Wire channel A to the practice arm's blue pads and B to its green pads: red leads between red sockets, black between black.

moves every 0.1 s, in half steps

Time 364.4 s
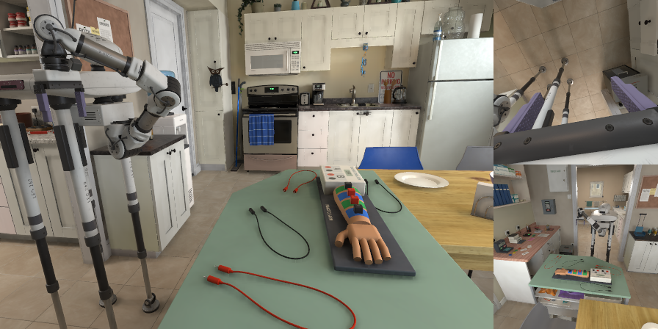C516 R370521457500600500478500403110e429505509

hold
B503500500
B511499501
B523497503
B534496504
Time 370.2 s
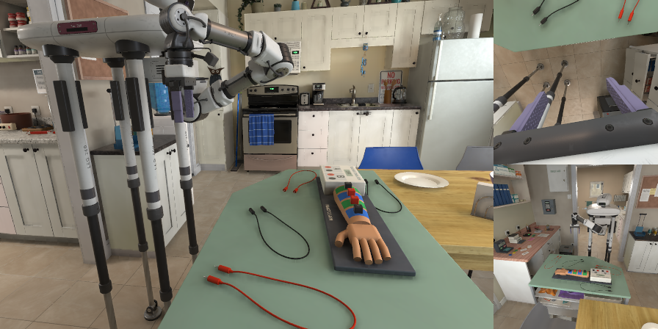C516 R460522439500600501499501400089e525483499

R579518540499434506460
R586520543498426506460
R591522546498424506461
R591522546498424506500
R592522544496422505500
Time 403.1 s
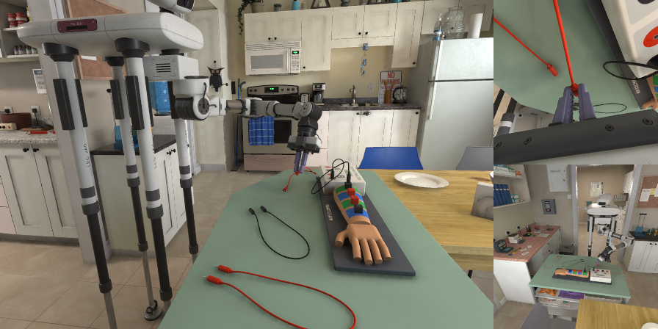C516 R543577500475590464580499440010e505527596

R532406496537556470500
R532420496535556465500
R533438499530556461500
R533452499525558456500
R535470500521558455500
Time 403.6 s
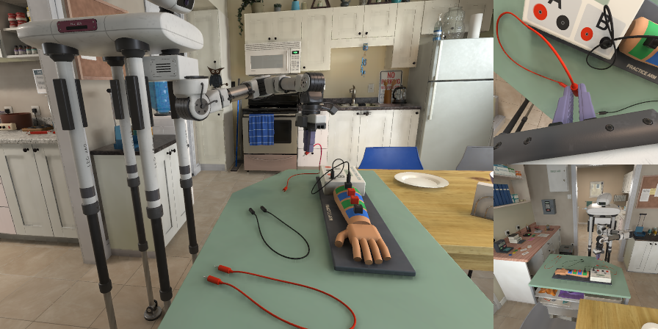C516 R552559499500600499539499408010e516503583

R536482498516556452500
R536492498510556450500
R536496498507556449500
R535500500502556451500
R535500500495556450500
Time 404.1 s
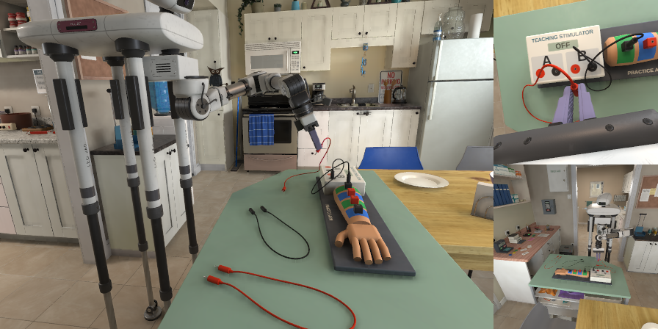C516 R562557499543590494488500401010e512498587

R536502498488558451500
R536502498485558452500
R536514498480556455500
R533526499477552457500
R524548499481540468500
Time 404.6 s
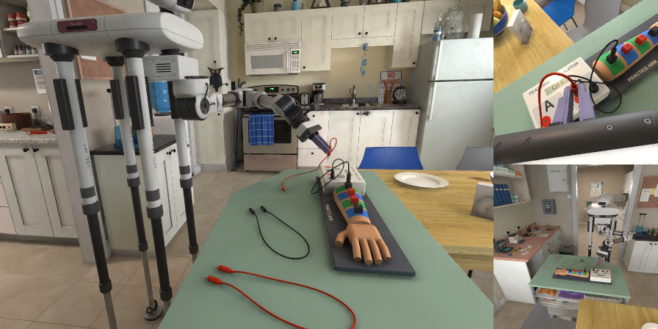C516 R570561498562564455441500419010e495516604

R515562500486526481500
R509558499491514490500
R504542502
R500522500
hold
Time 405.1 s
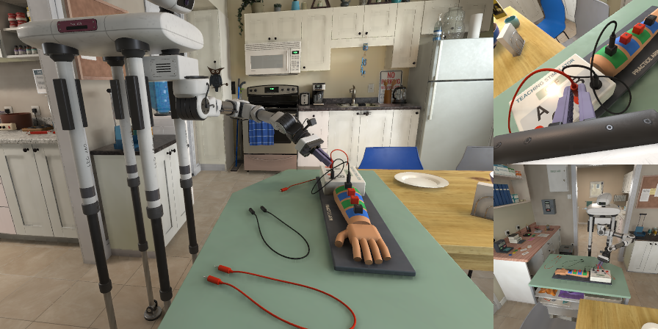C516 R572572498562557446434500425010e489529607

hold
hold
R499504502
R499510502
R500512500
R502510501
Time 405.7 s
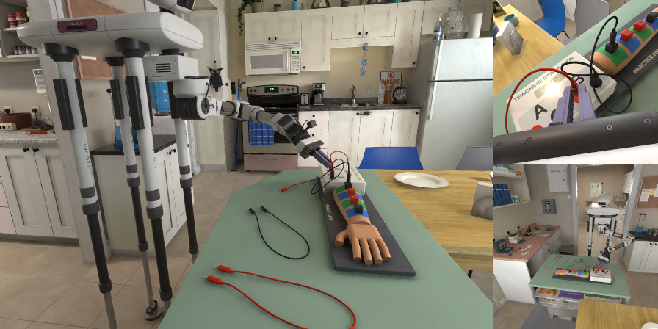C516 R572574498562557446434500424010e489530607

R500510500
R500510500
R500512500
R500516500
R500522500501500503500
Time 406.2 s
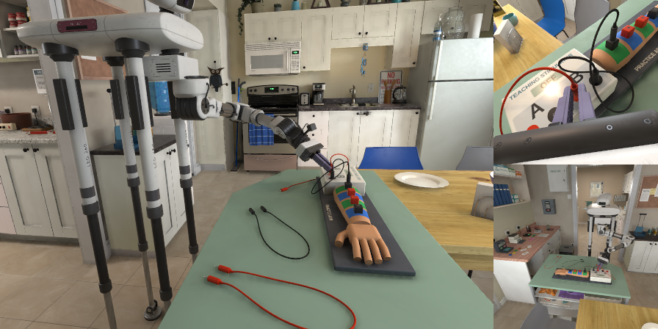C516 R572577498562557446434500425010e489533606

R502522501
hold
hold
R499504502
R499498502502500501500
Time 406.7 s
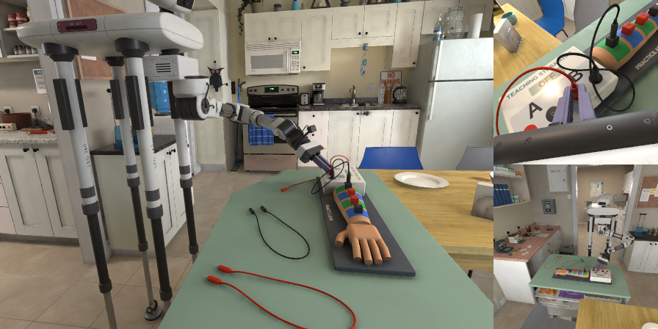C516 R572578498562557446434500425010e489533606

hold
hold
R499498502500500500516
hold
hold
hold
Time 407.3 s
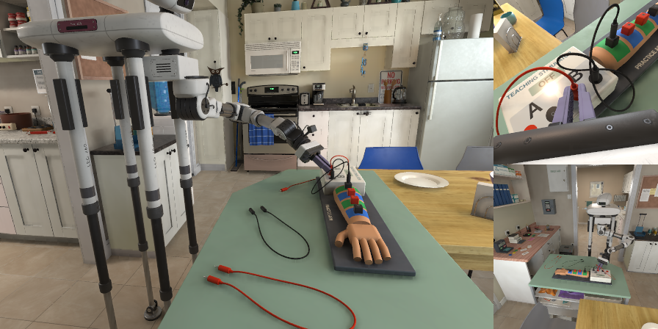C516 R572578498561557446434500425016e489533606

hold
hold
hold
hold
R493486506
R484470513e482482512
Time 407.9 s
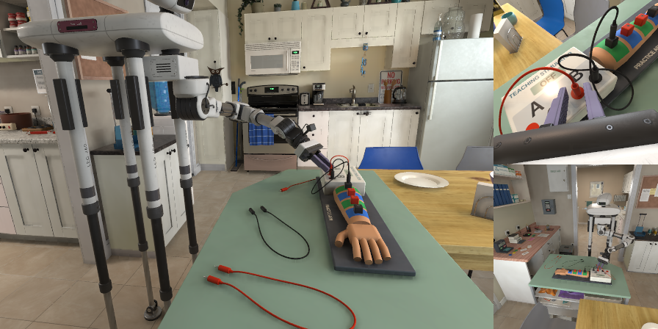C516 R571576499562557446434500425026e488532607

R470444524503496503500
R456426531507490509503
R448420536516478520500
R443430532523466534500
R448460519526456546500
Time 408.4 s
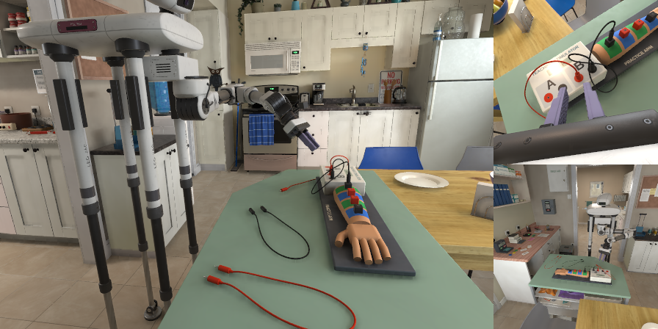C516 R558558507558574465450499414029e484510609

R460488507526452552500
R469506502522450555500
R469514502517448557500
R469520502512448559500
R470524500505450561500
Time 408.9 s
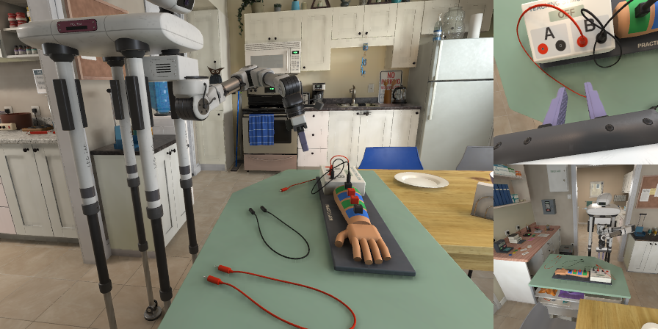C516 R550561508521598498494499400029e503492593

R470526500498450560500
R467528501494450560500
R467530501490450559500
R469532502485450556500
R471540503479450554500
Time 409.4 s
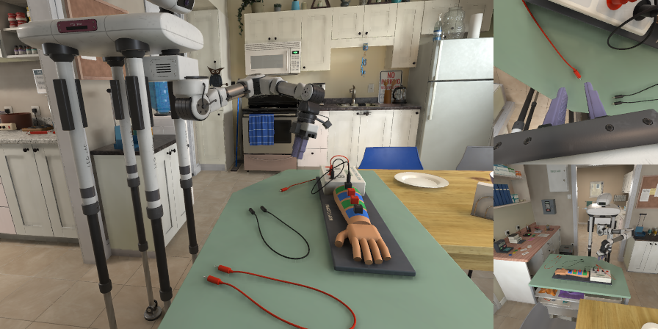C516 R541569508470595487539500408029e510501590

R472550503474452550500
R480564502478464536500
R487574501486478522500
R494562499493488510500
R498542499
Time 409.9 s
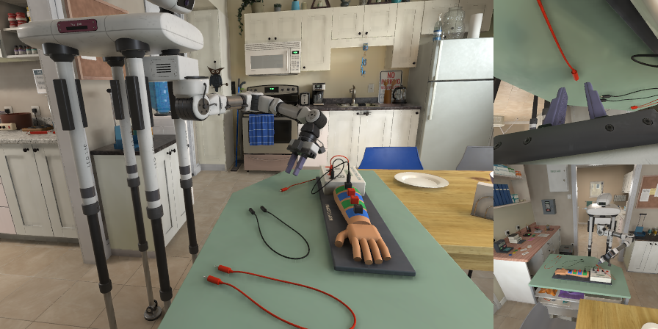C516 R537584509454582465560500420029e506520596

R500520500
R500506500
hold
hold
R494508498501500498500
R486516492504500495500
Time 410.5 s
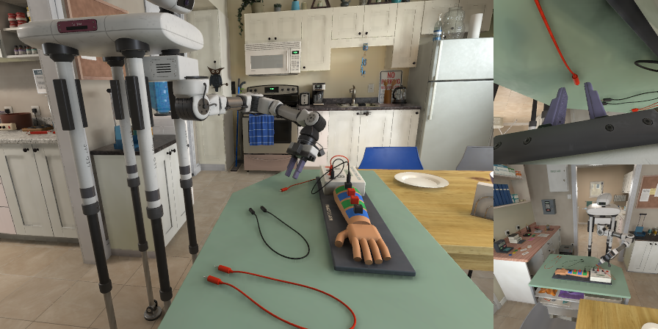C516 R537587508455583466560500420029e506521596

R478528486506500492500
R470536483507502490500
R472538484
R480534485502500496500
R489524491
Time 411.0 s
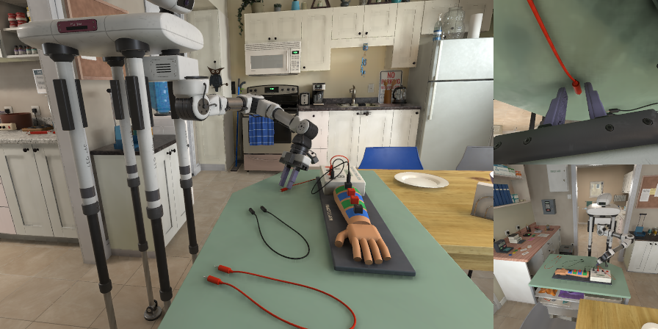C516 R530596504460586469560499420029e506523596

R493516495
R496508498
hold
R498502499500500500471
hold
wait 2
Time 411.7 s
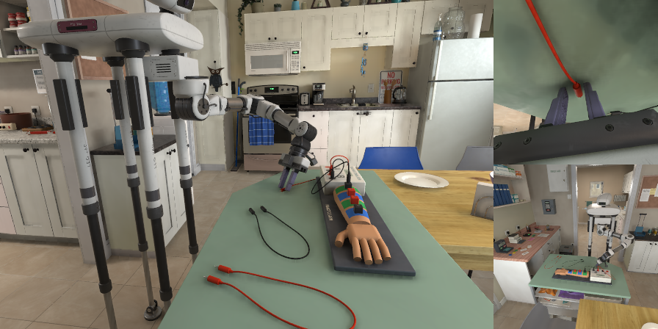C516 R530597504460587470560500420019e506523596

hold
R502502496
hold
hold
R502484496500500500500
R502464494501500498500
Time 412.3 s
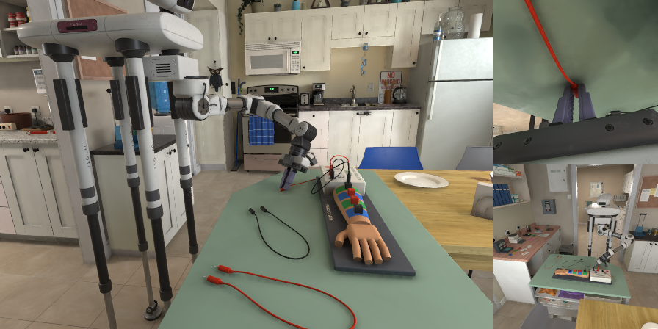C516 R530596504460586470560500420010e506523596

R507432488505504493500e513448490
R514408478510506487500
R526394459516510478500
R534390445521512470500
R542392431525516461500
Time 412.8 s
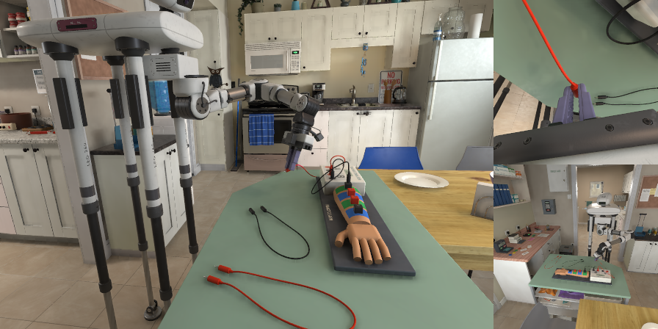C516 R535573496472594482555500416010e513503587

R547402420527518453500
R554418408528522445500e553438386
R559434401531524437500e558474375
R566462396529524432500e557496366
R568482392526524429500e544488360
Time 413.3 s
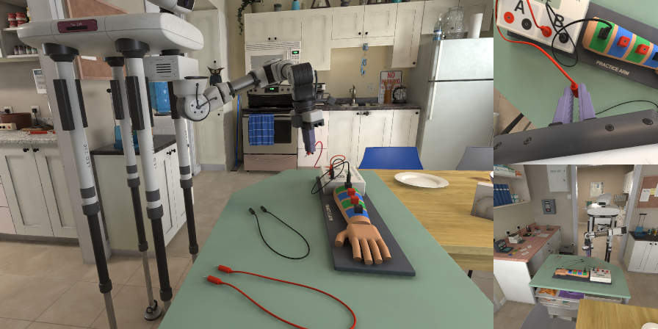C516 R550553472522597509537500407010e527488557

R570498391522524427500e537504363
R572502392521524426500e523504364
R572518394516524426500e514508371
R566532402514524432500e506518379
R547556431509518449500
